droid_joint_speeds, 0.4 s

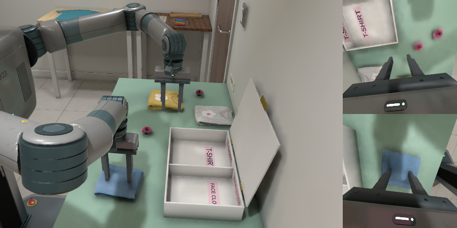R joints 101 34 -111 127 -92 73 4, 465 -129 34, 0 0 -100, -100 3 0, 60. L joints 99 35 -96 99 97 -88 -26, 618 173 122, 0 0 -100, -100 0 0, 50. Torso joints 600. Base. Camera 639 -818 723, -2 84 -54, 100 4 4

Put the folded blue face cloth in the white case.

[-0.01, 0.00, 0.00, 0.00, -0.01, 0.00, 0.00, 0.60, 0.00, 0.00, 0.00, 0.00, 0.00, 0.00, 0.00, 0.61, 0.000, 0.000, 0.000, 0.000]
